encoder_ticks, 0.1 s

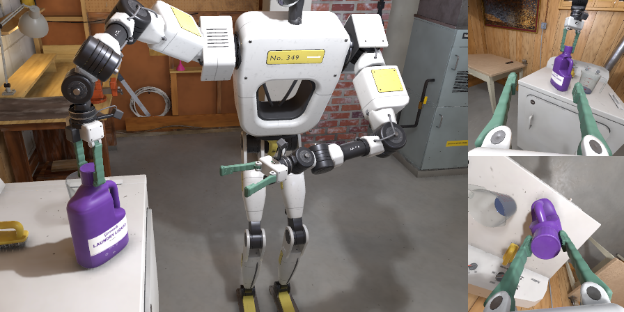R joints -31 132 25 60 -73 38 142, 548 -678 263, 0 -2 -100, 75 66 -1, 56. L joints 68 5 -85 89 10 -10 -133, 519 -280 197, 38 -92 0, -92 -38 0, 124. Torso joints 527. Camera 1567 -473 837, -87 16 -46, 17 99 2
1694,3555,2329,2725,1215,2480,3663,56,2818,2105,1082,3056,2163,1930,535,124,527

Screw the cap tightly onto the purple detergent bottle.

1677,3544,2336,2721,1227,2478,3683,47,2821,2101,1083,3050,2160,1930,537,124,526
